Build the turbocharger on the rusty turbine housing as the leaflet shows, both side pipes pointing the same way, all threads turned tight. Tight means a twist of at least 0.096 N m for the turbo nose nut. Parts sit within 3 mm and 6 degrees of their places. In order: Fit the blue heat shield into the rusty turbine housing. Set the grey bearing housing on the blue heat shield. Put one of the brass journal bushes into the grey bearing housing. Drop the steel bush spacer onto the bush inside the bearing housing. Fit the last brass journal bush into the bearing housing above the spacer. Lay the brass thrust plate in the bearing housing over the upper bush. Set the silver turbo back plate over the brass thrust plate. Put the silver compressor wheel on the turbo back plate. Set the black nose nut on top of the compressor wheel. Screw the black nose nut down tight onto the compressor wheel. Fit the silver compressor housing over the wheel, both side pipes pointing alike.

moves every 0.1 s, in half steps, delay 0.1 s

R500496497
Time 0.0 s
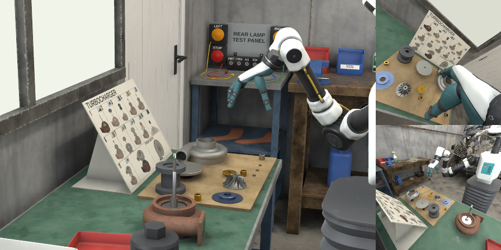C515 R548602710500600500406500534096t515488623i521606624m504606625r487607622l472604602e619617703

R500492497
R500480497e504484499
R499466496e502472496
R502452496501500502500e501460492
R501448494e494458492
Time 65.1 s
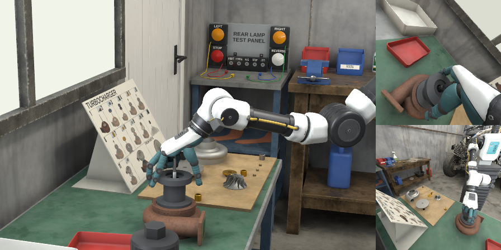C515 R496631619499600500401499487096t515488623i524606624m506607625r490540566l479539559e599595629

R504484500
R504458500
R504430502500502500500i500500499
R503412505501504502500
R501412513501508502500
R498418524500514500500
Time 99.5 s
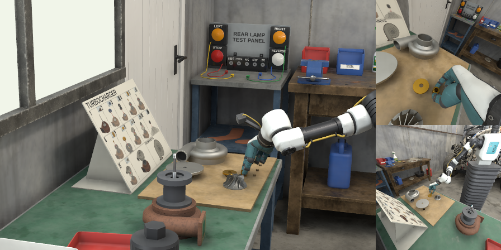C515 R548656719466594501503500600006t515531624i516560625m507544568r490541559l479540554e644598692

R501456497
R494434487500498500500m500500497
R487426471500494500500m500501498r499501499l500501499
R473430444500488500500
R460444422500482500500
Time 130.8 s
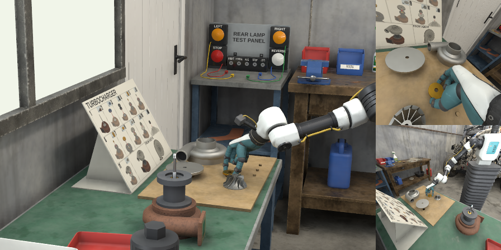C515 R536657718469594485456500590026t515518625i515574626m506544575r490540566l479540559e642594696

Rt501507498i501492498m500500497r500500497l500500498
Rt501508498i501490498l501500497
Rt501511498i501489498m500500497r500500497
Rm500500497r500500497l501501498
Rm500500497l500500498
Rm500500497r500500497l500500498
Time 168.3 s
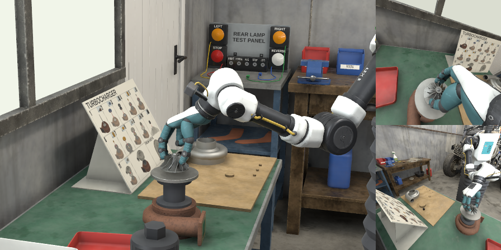C515 R494616619481595477426501567044t516515625i523573625m507576625r490542556l478542551e594601631

hold
hold
hold
R504496498t500512498i500495499m500494499
Rt500504500i500498500m500498500
Rt500499500i500501500m500501500
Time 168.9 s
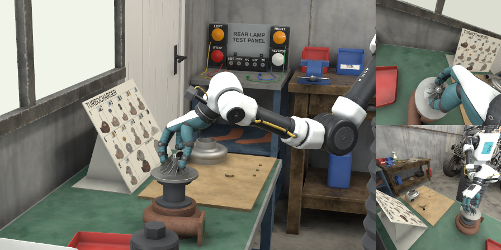C515 R494618619481595477426501567044t515515625i524573625m507576625r490543556l478542551e595601631

Rt500497500i500503500m500503500
Rt500495500i500505500m500505500
Rt500495500i500509500m500506500r500500503l501498503
Rt500498500r500499504l500499503
Rt500501500i500504500r500498507l501498506
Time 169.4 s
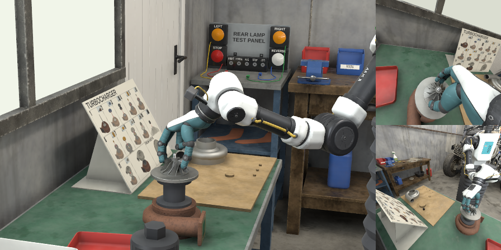C515 R494618619481595477426501567055t515510625i524579626m507581626r490543557l478542551e595601631

R503492501r500499504l500499504
R506472504500496500500r500501503
R510450509500494500500r500500502l500500502
R516444517501488502500r500500502
R522450525500482500500l501500502
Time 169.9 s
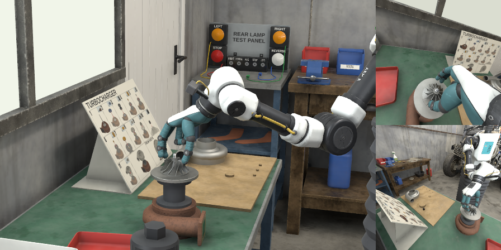C515 R495613620481595477425501566057t515511625i524583626m507583626r490542563l478540557e594601632

R524462525500482500500r500500501
R519470520500486500500r500499501
hold
R505494502r500499501
hold
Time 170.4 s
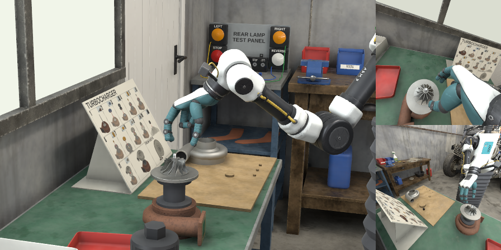C515 R499605625484595475417501556057t515511625i524583626m507583626r490541565l479540559e594602638

hold
Rt500499500i500501500m500499500
Rt500495501i498507501m499488496
Rt500487500i495515500m498470480
Rt500481499i494519499m499465461
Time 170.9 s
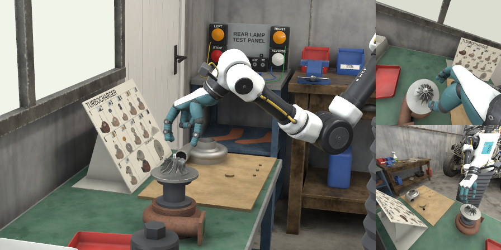C515 R499605625484595475417501556058t515509625i523585626m506580625r490540566l479540559e594602638

Rt500483498i494514498m501475459
Ri496508498
Rt500496499m501497490
Rm500499494
hold
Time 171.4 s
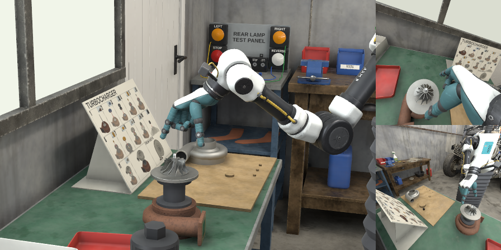C515 R499605625484595475417501556071t515489623i516605624m506544579r490540566l479540559e594602638

R501502513502500499500t500511501i499488501
R500514539504502498500
R497530569507502497500t500514501i500487501
R496540591508502494500t500512500i500488500
R495546600508502494500t500512500i500487500
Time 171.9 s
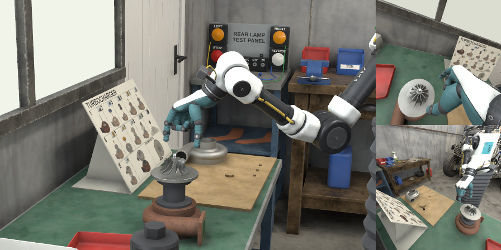C515 R499607630485596477418501557055t515498624i515594625m506543575r490540566l479540559e594603645

R494548603508504494500t500512500i500489500
R494548603508504494500t500511500i500488500
R494546603510504493500t500510500i500495500
R495546605510504493500t500507500i500495500
R494546603509504496500t500500499i500496500m500500499
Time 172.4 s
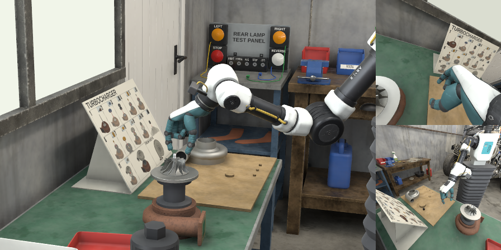C515 R496622660490598485419501559027t515517625i515575625m506543575r490540566l479540559e595603668

R495548605509504496500t501504499i501490499m500500498r500500498l500500499
R495548605510504493500t500502500i500497500m500501500r500501500l500499500
R494548603510504493500t500508499i500494498m500501499r500500499l500500499
R491546602510502493500t499500500i499504500m500500501r500500501l500500501
R493544595509502496500m500500501
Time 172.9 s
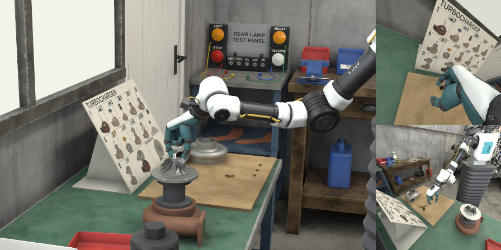C515 R495634684495600493421501562019t515522624i516569625m506543574r490540565l479539559e596598683

R495536585509502496500t500497501
R498530566507502497500
R497520549506502498500
R499512529
R501502513
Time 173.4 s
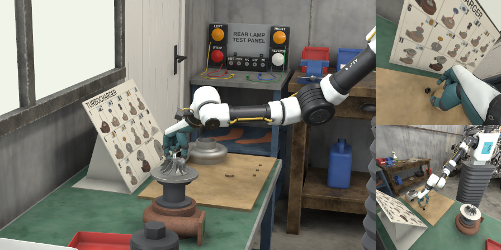C515 R493645707500600500423500563021t515522624i515572625m506544574r490540566l478539560e594594687

hold
hold
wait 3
R501496497
hold
hold
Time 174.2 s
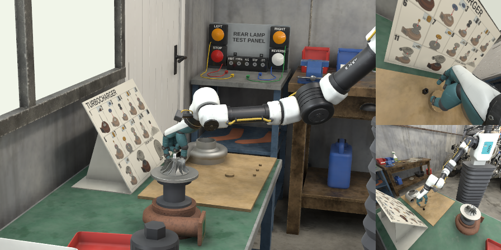C515 R493646709500600500423500563021t515522624i515572625m506544574r490540566l478539560e593594687

R503496497
hold
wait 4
R497514493
R492532486500502500500
R494540485
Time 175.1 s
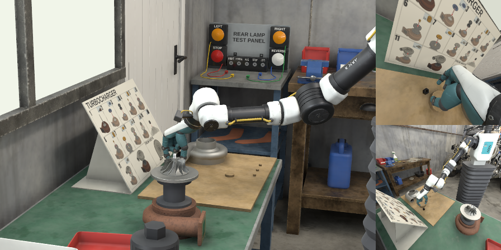C515 R492647709500600500423500563021t515522624i515572625m506544574r490540566l478539560e593594686

R495536489
R500530496
R501522497
R504510498
hold
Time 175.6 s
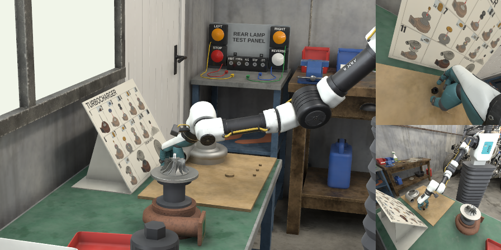C515 R491656706500600500423500564021t515522624i515572625m506544574r490540566l478539560e590595679

hold
Rt500507500i500495500
R503496501t500513500i501489500
Rt500513500i501489500
Rt500505500i501491500
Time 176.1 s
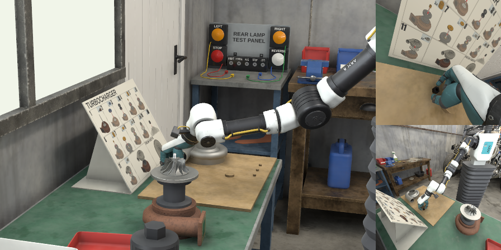C515 R491657707500600500423500564009t515530625i515565625m506544574r490540566l478539560e590595679

Rt500505499i500496499m500500499l501500499
Rt501510496i501491496m500500497r500500497l501500498
Rt502518493i502486494l501500497
Rt502516494m500500497r500500497
Ri502485495m500500497r500500497l501500498
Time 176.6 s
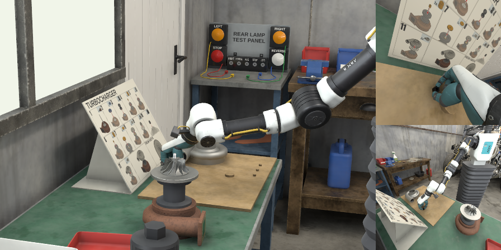C515 R491657707500600500423500564003t515535624i516561625m506544572r490540563l479539557e590595679

Rm500500497r500500497l500500498
Rm500500497r500500497l500500498
hold
Rm500500497r500501497l500501498
hold
Rm500500497l500501498
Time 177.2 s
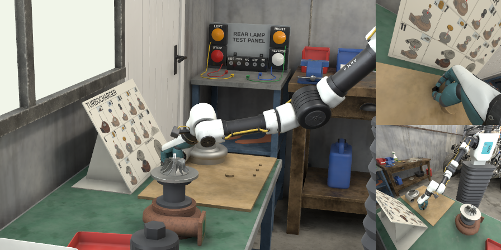C515 R491657707500600500423500564003t515535624i515561625m506544567r490540559l479540554e590595679

Rm500500497r500501498l500501498
hold
R502494499
Rt501514495m500501499r499501499l500501499
hold
hold
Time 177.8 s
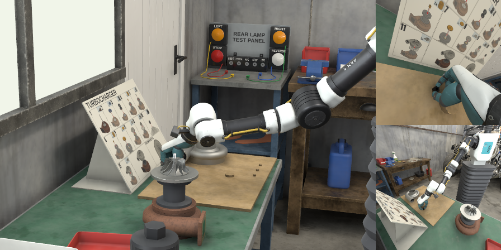C515 R491657707500600500423500564003t515535624i515561625m507545563r490542556l478542551e589595679

R504468498
R505438496500498500500
R505418481500494500500
R505416456500490500500
R506422428500486500500
